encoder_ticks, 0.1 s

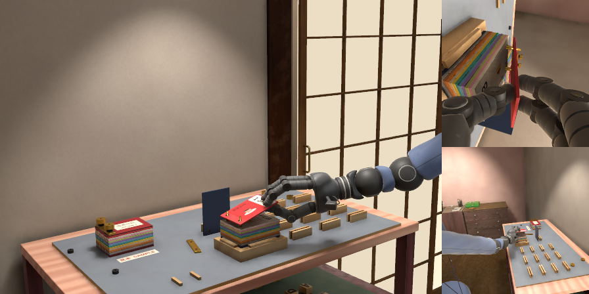R joints 83 124 -120 125 18 14 62, 485 -663 132, 96 22 -18, 14 18 97, 0, tips 0 -10 176, 15 10 178, -15 10 178. Torso joints 617. Base. Camera 377 673 552, 17 -97 -20, -99 -17 -2
2991,3457,678,3474,2250,2202,2748,0,0,-10,176,15,10,178,-15,10,178,617,0,0,2048

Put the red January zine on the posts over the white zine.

2993,3455,675,3474,2253,2202,2747,0,0,-11,176,15,11,178,-15,11,178,617,0,0,2048
